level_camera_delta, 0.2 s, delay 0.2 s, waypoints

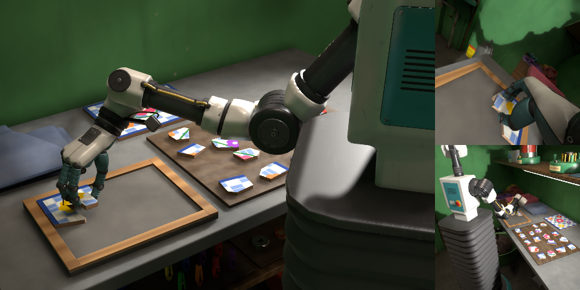R -272 694 1019, -14 98 -15, -68 -21 -70, 31, tips 15 24 124, 24 69 126, 6 70 125, -10 42 56, -22 42 51. Base. Camera 1599, 0 49 87, 100 1 0

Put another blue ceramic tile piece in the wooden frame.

R501500501500500500486t501511498i499495499m500494498r500499501l500500500 B500500500
